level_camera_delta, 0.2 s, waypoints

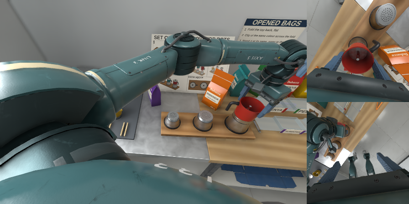R 355 161 199, 0 100 0, 71 0 -71, 110. L 372 387 343, 2 100 1, -35 0 94, 83. Base. Head 45 47. Camera 537, 0 73 68, 100 0 0

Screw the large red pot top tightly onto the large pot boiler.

R500500500 L499502501501501500490 B500500500
